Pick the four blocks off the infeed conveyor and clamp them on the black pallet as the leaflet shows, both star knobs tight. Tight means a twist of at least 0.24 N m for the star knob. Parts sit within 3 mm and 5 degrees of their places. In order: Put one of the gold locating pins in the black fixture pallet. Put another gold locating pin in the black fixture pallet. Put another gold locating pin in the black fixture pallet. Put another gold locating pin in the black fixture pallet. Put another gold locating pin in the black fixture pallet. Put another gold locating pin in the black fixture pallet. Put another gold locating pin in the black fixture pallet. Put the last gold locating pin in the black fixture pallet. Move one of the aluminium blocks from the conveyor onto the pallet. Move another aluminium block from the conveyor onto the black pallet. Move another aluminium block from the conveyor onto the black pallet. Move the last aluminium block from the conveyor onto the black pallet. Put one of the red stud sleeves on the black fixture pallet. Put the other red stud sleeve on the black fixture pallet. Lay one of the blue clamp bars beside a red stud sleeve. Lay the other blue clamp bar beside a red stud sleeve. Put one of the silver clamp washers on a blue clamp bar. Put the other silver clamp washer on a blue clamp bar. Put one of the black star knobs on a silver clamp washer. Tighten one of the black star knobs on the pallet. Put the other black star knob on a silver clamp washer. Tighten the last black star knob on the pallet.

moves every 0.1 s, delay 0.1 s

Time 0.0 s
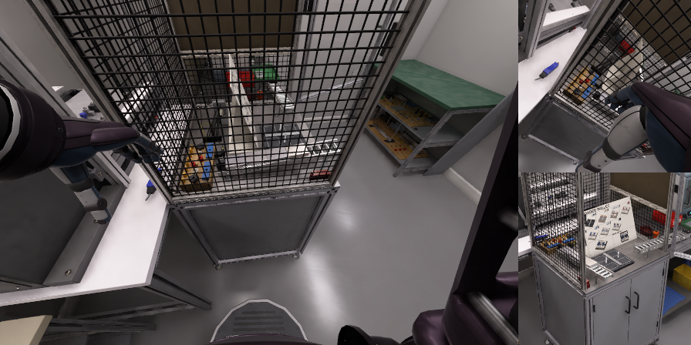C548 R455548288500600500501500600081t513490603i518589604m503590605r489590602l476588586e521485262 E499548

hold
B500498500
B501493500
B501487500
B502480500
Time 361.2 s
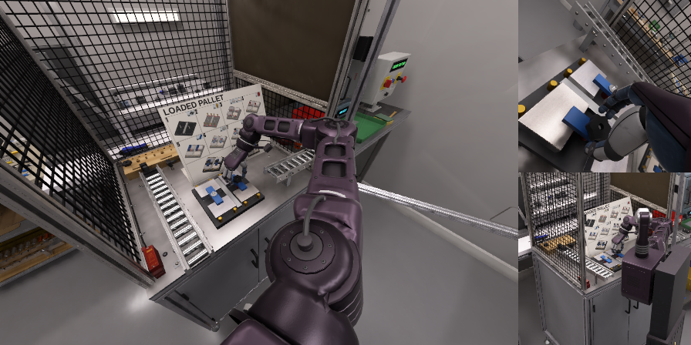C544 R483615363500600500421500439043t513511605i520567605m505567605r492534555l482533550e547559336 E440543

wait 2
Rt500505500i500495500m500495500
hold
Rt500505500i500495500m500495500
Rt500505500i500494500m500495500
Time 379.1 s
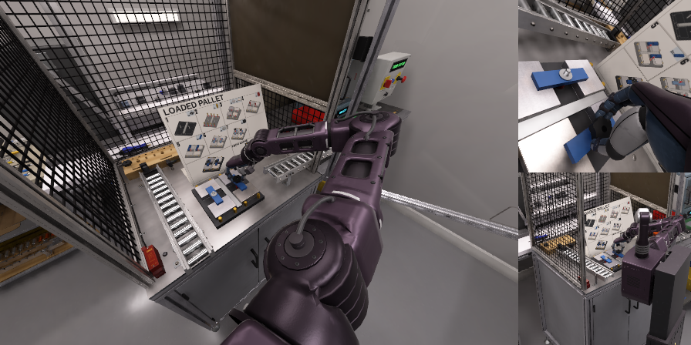C544 R482615362499600500410499544026t509518604i521555605m509559605r492536547l482535543e562551328 E440543

Rt514537483
Rt508520495i498492498m497488496
Rt499500500i500499500m500499500
Rt498498500i500502500m500502500
Rt499496500i500504500m501504500
Rt501492499i500510499m500509499r500500501l500500501
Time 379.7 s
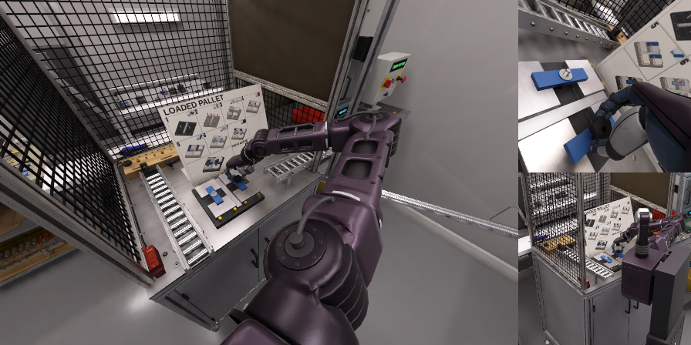C544 R482615363499600500410499545030t509516604i521556605m509561606r492536547l482535543e562551328 E440543

Rt503494500i499511500m498508500r500497503l501498503
Rt503497500i499507500m497503500r500498505l500499503
Rt502501500i499502500m497499500r500499503l500498504
Rt501502500r500500502l500499503
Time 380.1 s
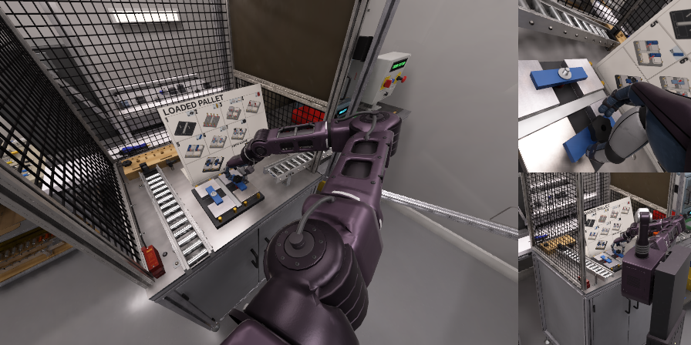C544 R483615363499600500411499545045t511510604i520567605m507569606r492534551l482534546e562551327 E440543

Rr500500502l501499503
hold
Rr500500502
R499500498500494500500r500500502l500500501
R499500498500483499500
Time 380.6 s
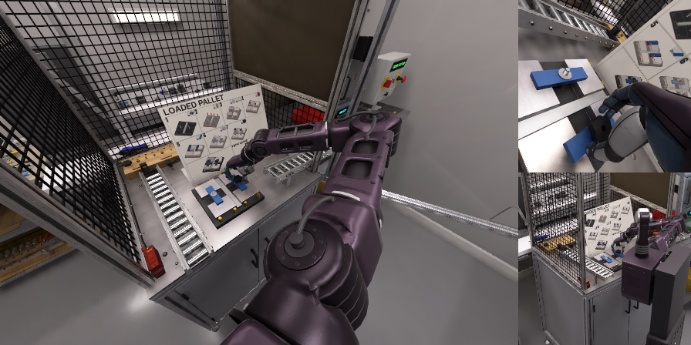C544 R483615363499600500411499545043t512512604i520567605m506567605r492534554l482533549e562551327 E440543

R499500500500475499500
R499499500500473500500r500500501
R499499499500473501500
R499499499501473501500
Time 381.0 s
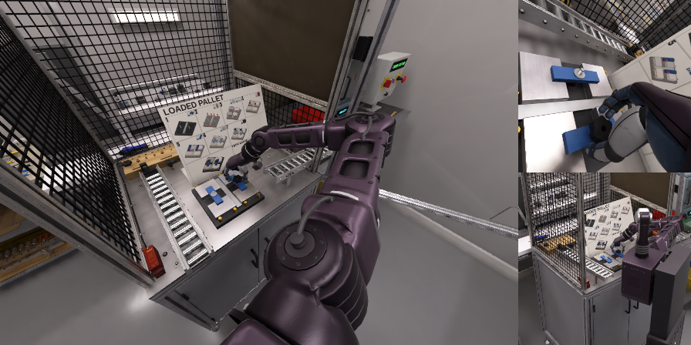C544 R483616362500600499401500515043t512512604i520567605m506567605r492534555l482533550e560552329 E440543

R499500499501473500500
R499499499500473500500
R499499499500479500500
R499500499500490500500
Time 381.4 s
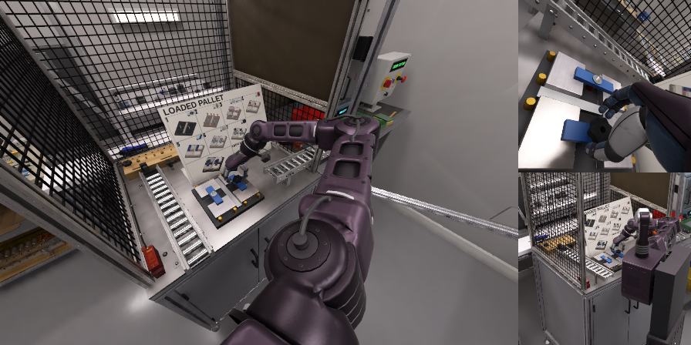C544 R483615362499600499403499474043t512512604i520567605m506567605r492534556l482533550e555556332 E440543

hold
hold
Rt501505501i500495501m500495500
hold
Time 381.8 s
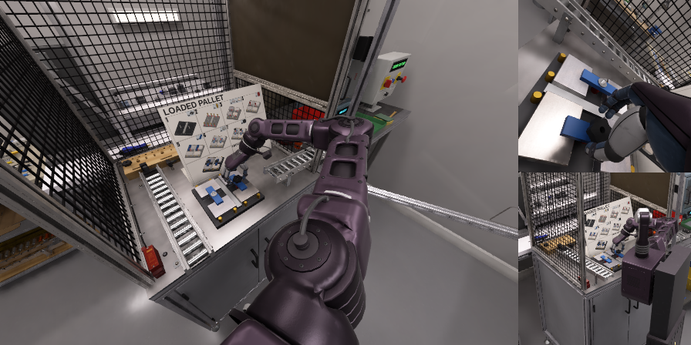C544 R482615362499600499406499466043t512512604i520567605m506567605r492534556l482533550e554556333 E440543

Rt500505500i500495500m500495500
R499500499t500499500i500493500m500495500
Ri500493500m500495500
Ri500494500m500495500
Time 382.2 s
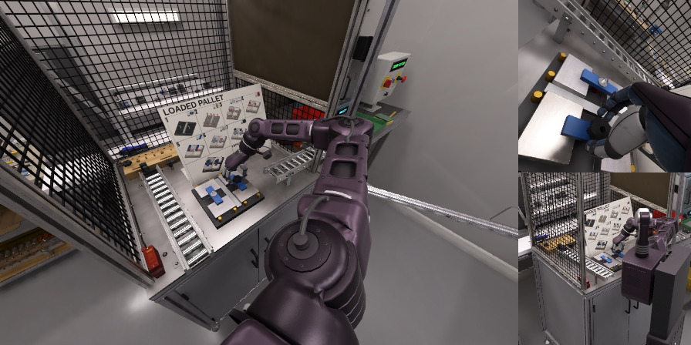C544 R483615362499600499406499466034t512514605i520560606m506561605r492534556l482533550e554556333 E440543

Ri500493500m500495500
Ri500498500m500497500
Rt501516497i499493497m499494497r500500499l500500499
Rt503531491i498486494m499488494r500500497l500500498
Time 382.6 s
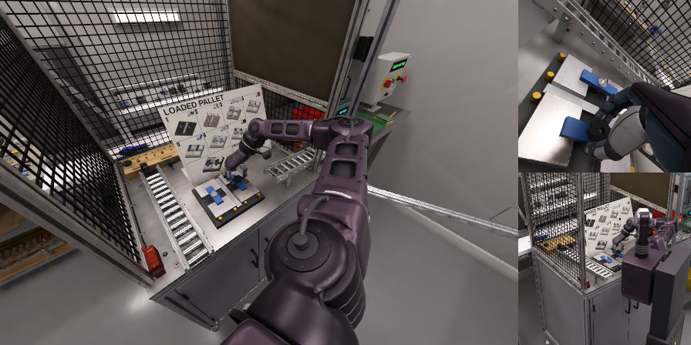C544 R482615362499600499406499466030t513513605i520555606m506556606r492533555l482533550e554557333 E440543

Rt504540485i497481492m499483492l501500498
Rl501501498
Rt503538485i496480492m499482492r500500498l501501498
Rr500500498
R499499499501501500500i498479492r500500498l500500498
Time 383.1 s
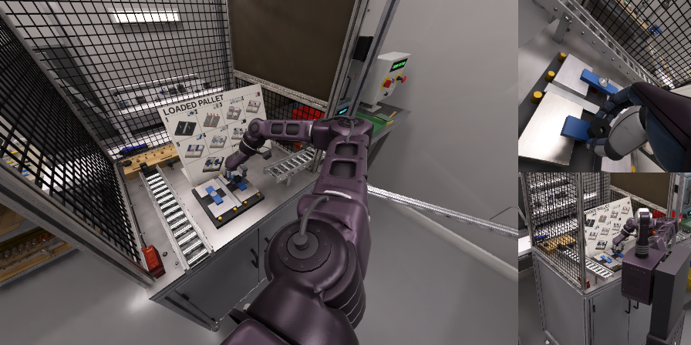C544 R482616362499600499406499466027t513516604i519555605m505556605r492534552l483534547e554556333 E440543

R499499500500508500500
R499499500500516500500r500500498l500500498
R499499500500519500500i494483493m500481491r500500498
R499499500500520500500
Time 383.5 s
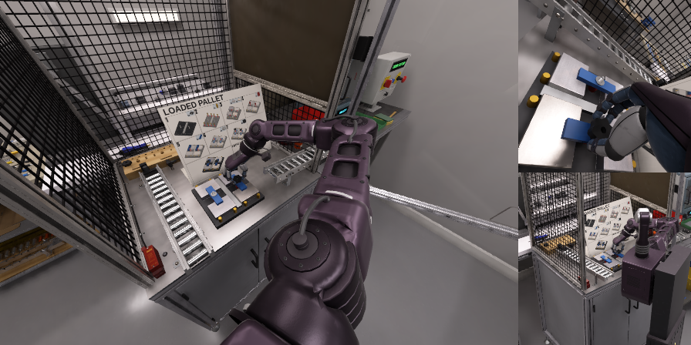C544 R482616362499600499403499477025t510516604i524550605m505557605r492533550l482534545e556555332 E440543

R499499501500520500500t509538485i494485494r500501498l500501499
R499499502500520500500
R499499502500521500500t515538485i495484493m497479490l500501499
R499499502501520500500
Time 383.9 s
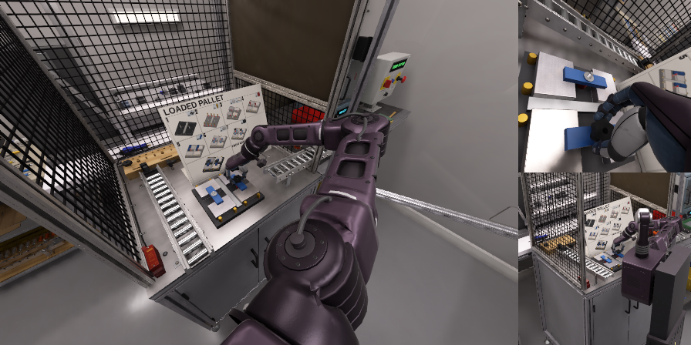C544 R482616362499600499400499506025t504517604i522551605m508558605r492534548l482534544e559553330 E440543

R500499502501515500500t518538485r499501499
R500499503500511500500t519538484
R501499504500509500500
R500500500500497500500t520539484m498478490r500501500
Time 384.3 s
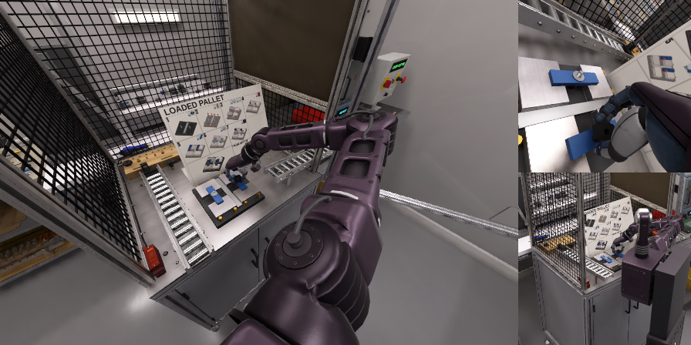C543 R482616362499600499404499527025t503517603i519551605m506558605r491535547l482535543e561551329 E440543

hold
Rt520539483m498478489
hold
Rt509534485i498483493m496478489
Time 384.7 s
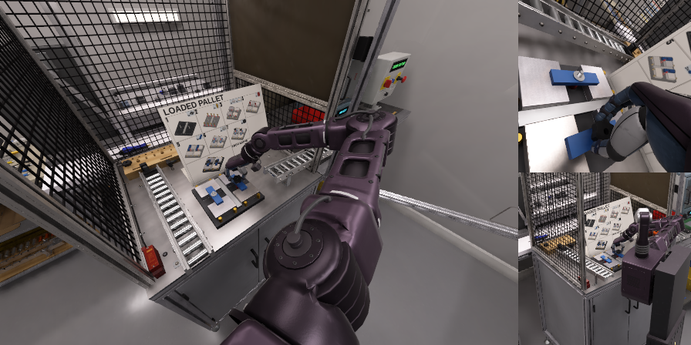C544 R482616361499600498403499523010t522529602i518549604m509555605r491536547l482535543e561551329 E440543

R503499499500500500500t493512495i499483493m495481492
Rt492505499
R506498499t493507498i499485494m496484494
Rt493508496i499484493m496483493
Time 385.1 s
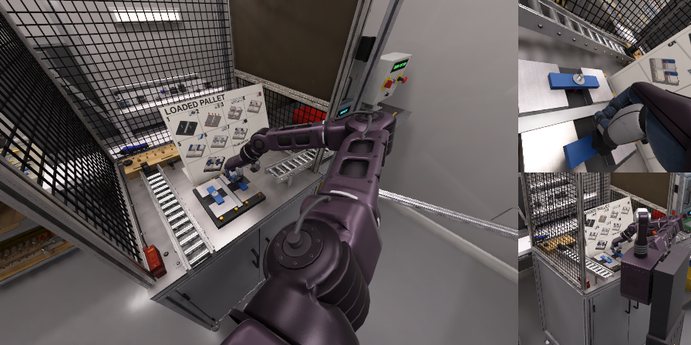C544 R481616361498600498403498523000t524547595i517543603m509549603r491536547l482535543e562551328 E440543

Rt494506498i499485493m497484493
R507500502501501499500t491494504i500498499m502492496r500500501l500500501
Rt489477508i502516502m501509499r500498506l500499503
Rt489467507i501520502m499515499r500498507l500499504
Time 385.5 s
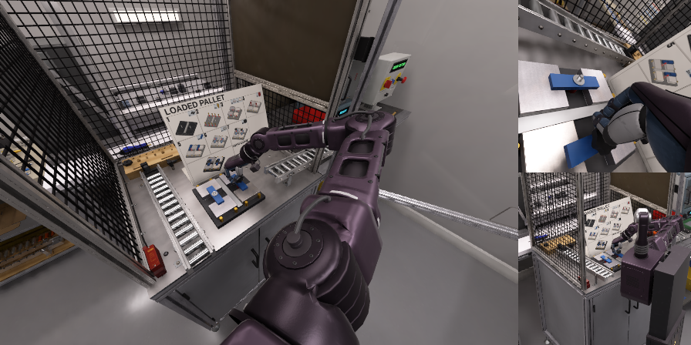C544 R481615361498600499403498523000t525545596i518543604m507550606r491536547l482535543e562551329 E440543

Rt489468506m499515499r500499506
R504502503t489467505i500512500m499510500
Rt489480501m499503500r500500502l500500501
Rt496496500l500500501
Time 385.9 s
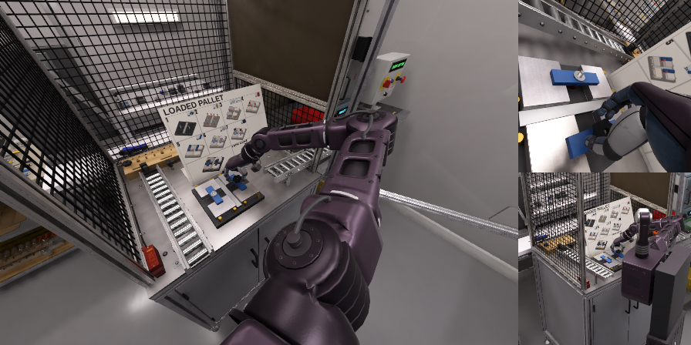C544 R482616362499600499403499524039t515513604i519563606m505567605r492534555l482534547e561551329 E440543

Rt499504500l500500501
Rt502506501l500500501
Rl501499502
hold
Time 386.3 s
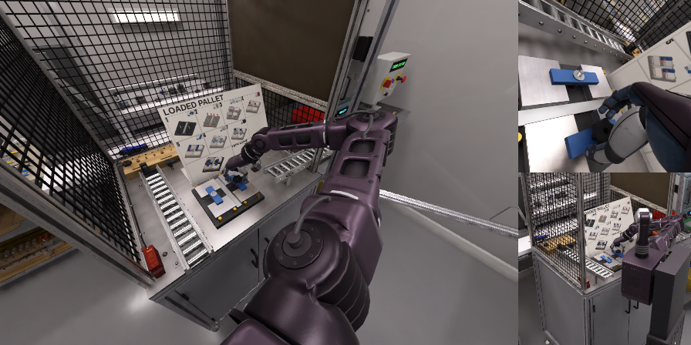C544 R482616362499600499403499524043t512511604i520567606m505567605r492534556l481534549e561551328 E440543

Rt500501500
hold
R499499499500497500500
R499500499500488499500
R499500499500480500500
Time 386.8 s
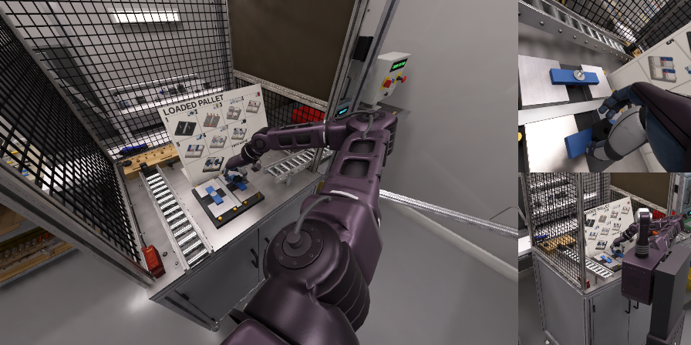C544 R482616362499600499402499522042t513512605i520567606m505567605r492534556l482533550e561551328 E440543

R499499499500477501500
R499499499501476500500
R499500499501476500500
R499500499500477500500
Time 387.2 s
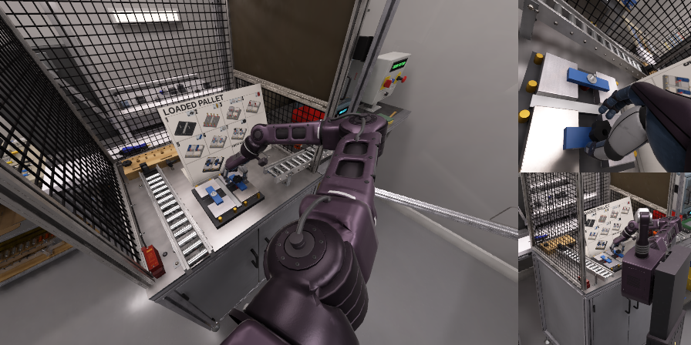C544 R482616361499600499401499489042t512512605i520567606m505567605r492534556l482533550e558554331 E440543

R499500499500477500500
R499500499501477500500
R499500500501477500500
R499499500500480500500
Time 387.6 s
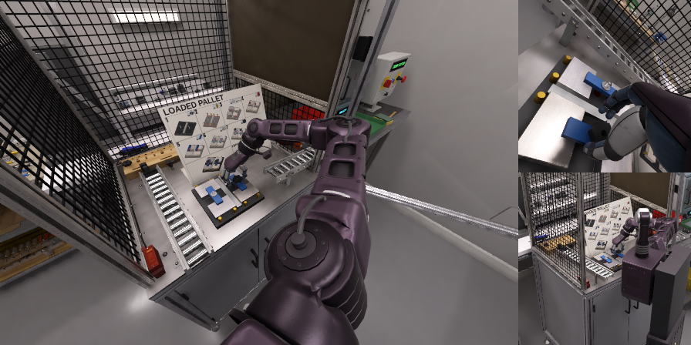C544 R482616361499600499412499452043t514511605i520567606m505567605r492534556l482533550e550558335 E440543

R499500499500489500500
R499500499t498503500
hold
Rt498504499
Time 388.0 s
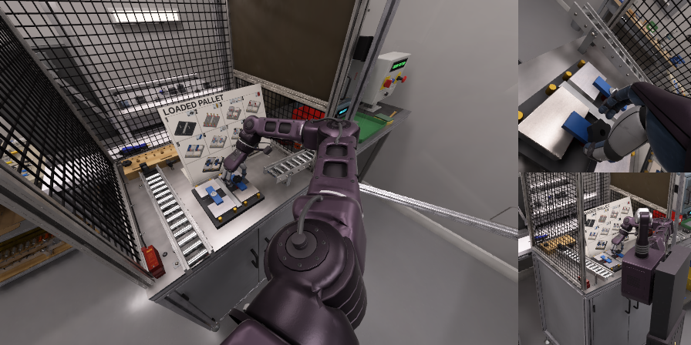C544 R482616361498600499420498440044t514510605i520567606m505567605r492534556l482533550e548559336 E440543

Rt499501500i500495500m500496501
Rt499500500
R499500499i500494500m500495500
Ri500494500m500494500
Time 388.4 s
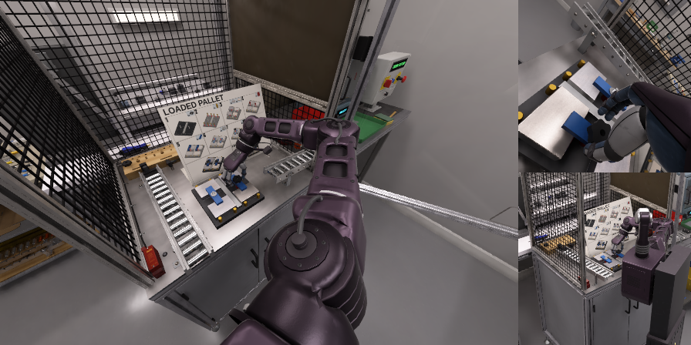C544 R482616361498600499420498440041t513510605i520563606m505563606r492534556l482533550e548559336 E440543

Ri500494500m500494500
Ri500494500m500495500
Rt500501500i500494500m500494500
Ri500494500m500494500
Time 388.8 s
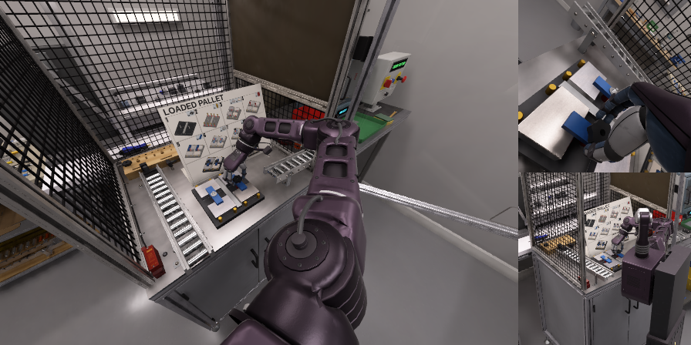C544 R482616361498600499420498440034t513509605i520555606m505557605r492534556l482533550e548559336 E440543

Ri500493500m500495500
Ri500493500m500499500
Rt500514498i499494497m500494497r500500499
Rt502529493i498489494m500488494r500500497l500500498
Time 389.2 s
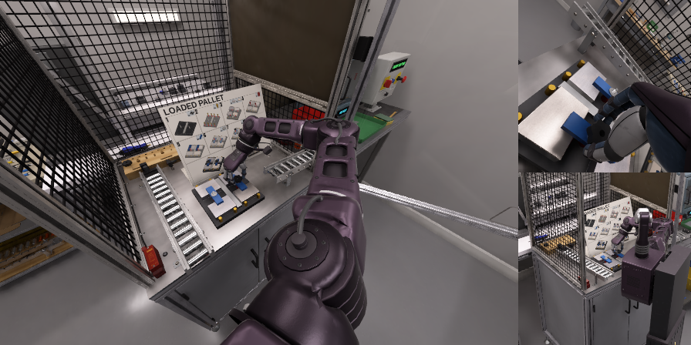C544 R482616361498600499420498440029t513509605i520550606m505553606r492534556l482533550e549559336 E440543

Rt502535490i497486493m499485493
Rt502529493i498487495m499487494l501500498
Rt501528493i498486495r500500498l501500498
Rt502532491i497484494m500485493r500500498
Rt502533490m500485492r500500498l500500498
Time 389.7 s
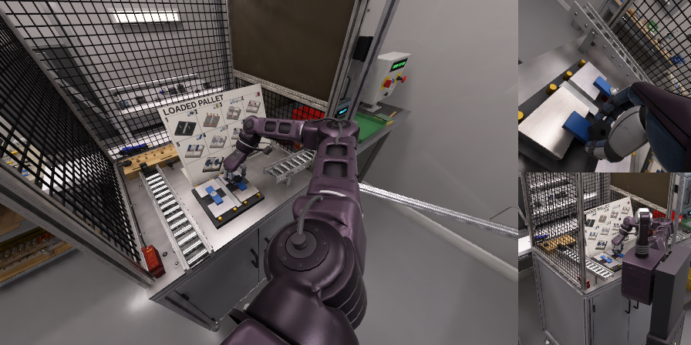C544 R482616361499600499420498440027t513512605i521550605m504553605r492533552l483533547e548559336 E440543

Rr500500498l500500498
R499499500500503499500t503536488i498482492m501483491r500500498
R498499500500511499500t503538487i498481491m500482491r500500498l500500498
R499499499500517500500r500501498l500501498
R500499498500519500500t503539486i494483492
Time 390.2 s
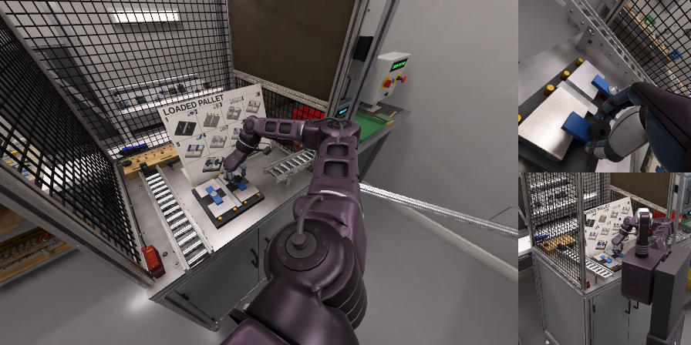C544 R482616361500600499414499449026t512512605i523549605m503553605r492533549l482533544e551558334 E440543

R499499500500520500500t507539486i494486493m503481490r500501499
R498499501500520500500t511538486m505480489r500501499l500501499
R499499501500519500500
R499499501500513500500
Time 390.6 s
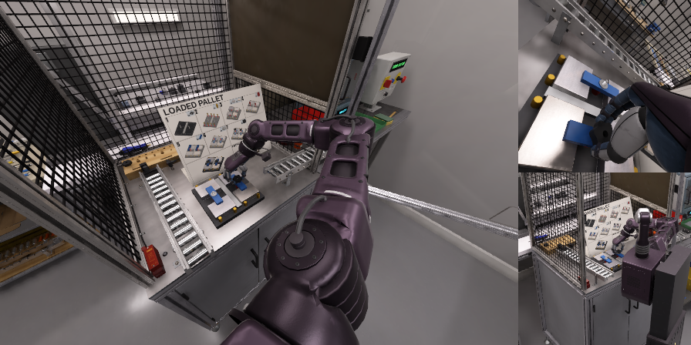C544 R482616361499600499404499472026t505512604i518549605m506554606r492534548l482534543e555556333 E440543

R499499501500509500500t517538487r499501499
R499500499500498500500
Rt520539486
hold
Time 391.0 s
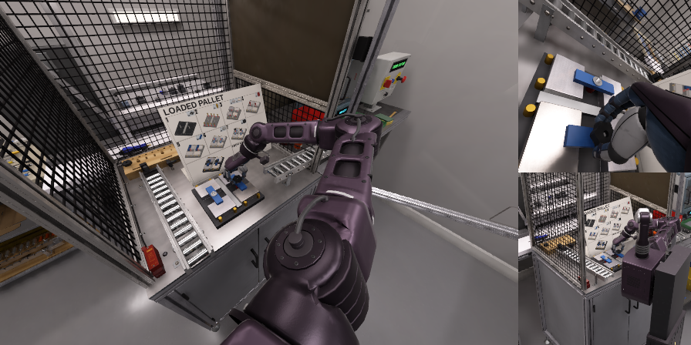C544 R482616361499600499402499479026t503513604i518548604m505554606r491536547l482535542e556555332 E440543

Rt520540486r500501500
hold
Rt515527494i499490496m499485494
R500499499t503507500i500498499m500496499r500499500
Rt500499500i500502500m500501500
Rt500497499i500504500m500503499
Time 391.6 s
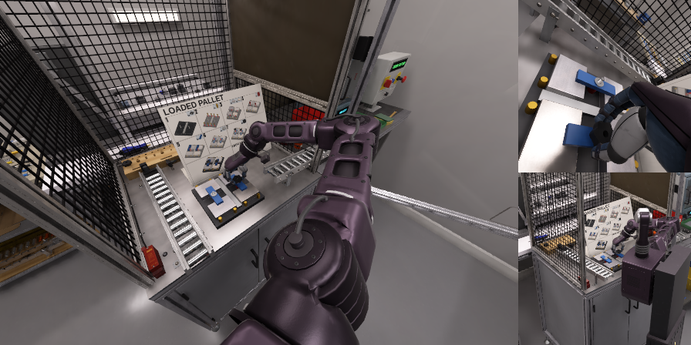C544 R482616361499600499402499479028t503511604i519549605m505555606r491536547l482535542e556555332 E440543

Rt502495499i499509500m500507499r500500501l500500501
Rt506487500i501524501m500520499r500499503l500499503
Rt507491501i500523501l501498503
Rt506497501i501515500m500511500r500499506l501499504
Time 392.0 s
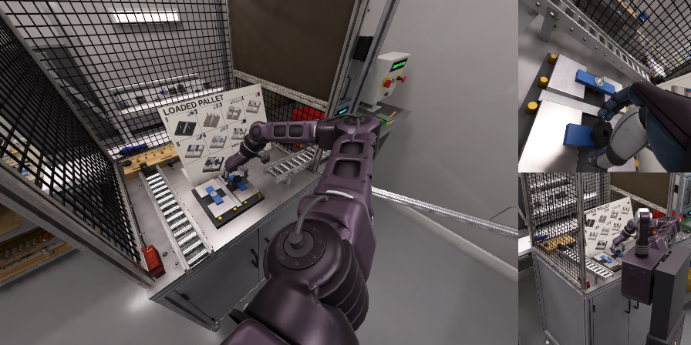C544 R482616361499600499402499479058t508501604i519570606m505572605r491534550l482534545e556555332 E440543

Rt504503501
Rl500500502
Rr500500502l500500501
Rt501501500l500500501
R499499499l500500501
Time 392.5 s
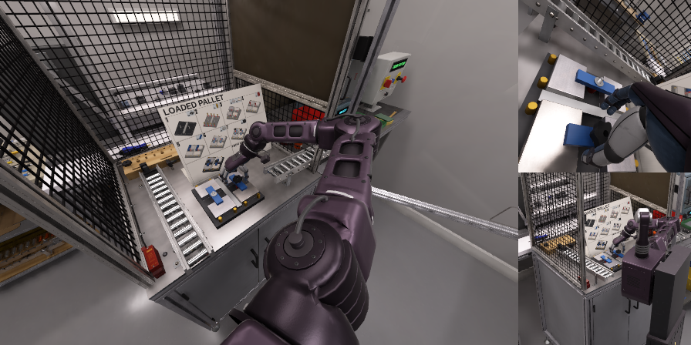C544 R482616361499600499402499479059t512503605i520575605m505575605r491534555l482533548e556554332 E440543

Rl500500501
R499495499500501500500l500500501
R501485499500502500500
R504477500501505501500
R508478502501510502500
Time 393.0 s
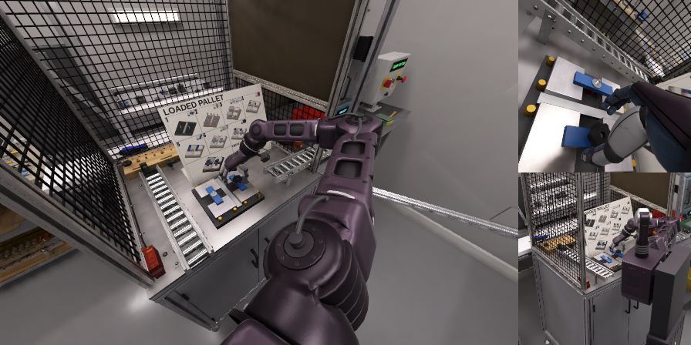C544 R483611361499600499402499482058t512504604i520575605m505575605r491534555l482533549e559553330 E440543

R512484504500514502500
R514490505500516503500
R514494505501516503500
R514496505501516503500
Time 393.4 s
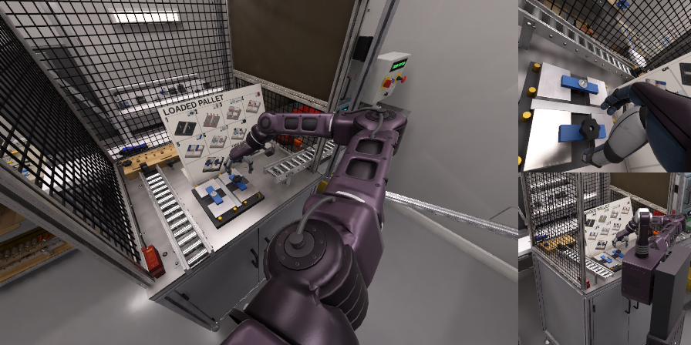C544 R487606363495600500400495500059t512504604i520575605m505575605r491534555l482533549e564549326 E440543

R515496505501516503500
R515496506501516503500
R514495505501515503500
R513496505500515503500
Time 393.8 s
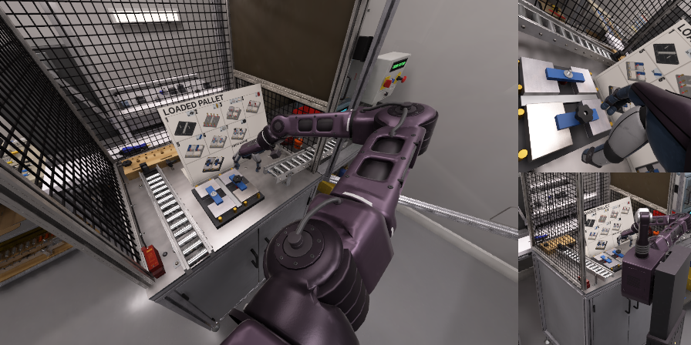C544 R494604366491600503403491524059t512504604i520575605m505575605r491534555l482533549e569543320 E440543

R512497505500514503500
R509497503501510502500
R505497502501507501500
hold
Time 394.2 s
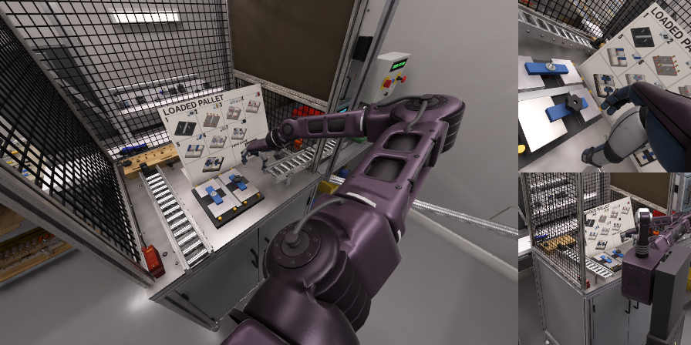C544 R500602368488599506411486544059t512504604i520575605m505575605r491534555l482533549e572538315 E440543

hold
R499500499
hold
B501500502
B506501512
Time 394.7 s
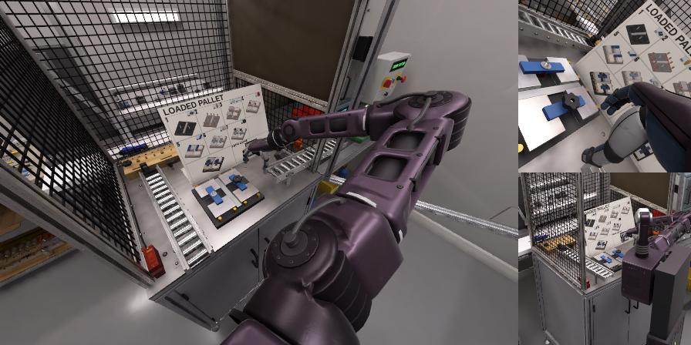C544 R500602368488599507412486545059t512504604i520575605m505575605r491534555l482533549e572537315 E440543

B515503527
B523506543
B529508555
B534509563
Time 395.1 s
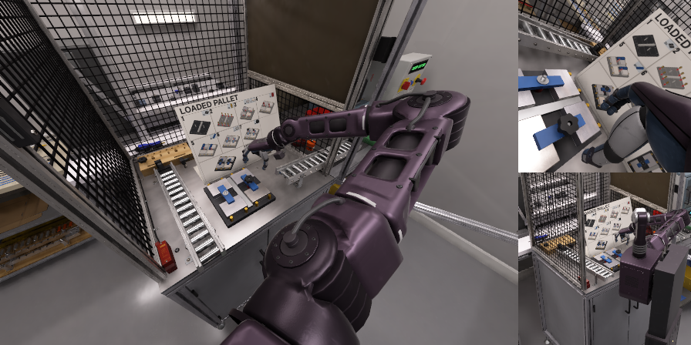C544 R499602368487599507412486545059t512504604i520575605m505575605r491534555l482533549e567537317 E440543

B536509566
B535509565
B531508559
B525506548
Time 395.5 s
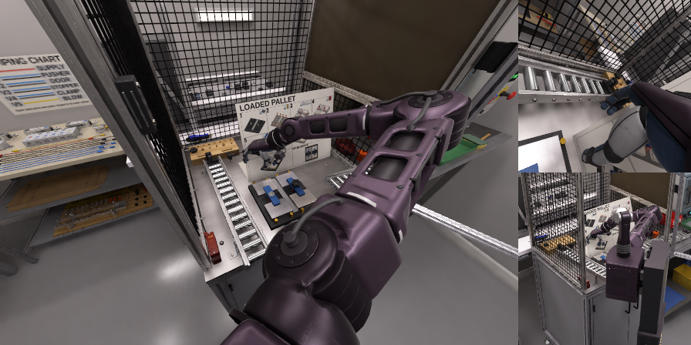C544 R500602368488599507412486545059t512504604i520575605m505575605r491534555l482533549e573537314 E440543

B518504535
B509502518
hold
hold
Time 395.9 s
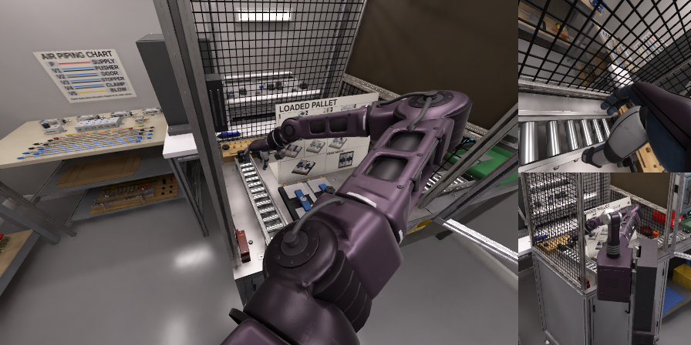C544 R500602368488599507412487545059t512504604i520575605m505575605r491534555l482533549e574537314 E440543

hold
hold
hold
hold
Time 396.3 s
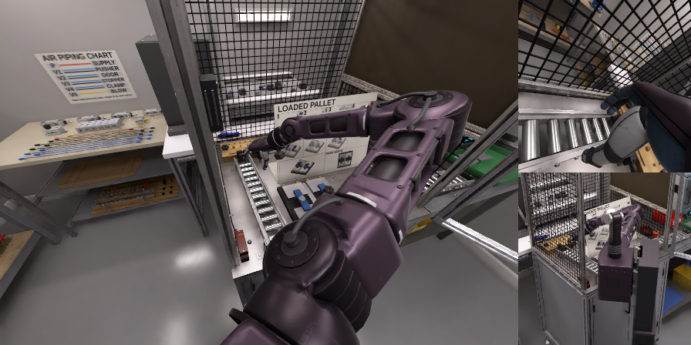C544 R500602368488599507412486545059t512504604i520575605m505575605r491534555l482533549e572537315 E440543

hold
R499500500500501500500t500501500i500499500m500499500
R495500507500504500500t500505500i500495500m500495500
R491500515500509500500
